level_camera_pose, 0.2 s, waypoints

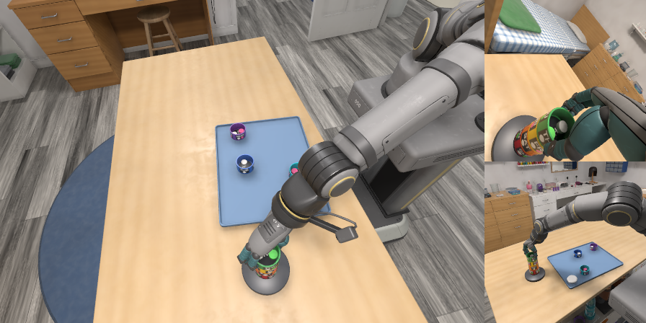R 15 478 129, 0 100 0, -88 0 -48, 44, tips 12 9 104, 21 66 105, 5 66 105. Base. Camera 606, -5 81 59, 100 6 0
R504620282500600500412500452044t500500500i500500500m500500500 B500500500

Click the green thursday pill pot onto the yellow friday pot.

R504619282500600500413500451028t502523496i498489498m500489497
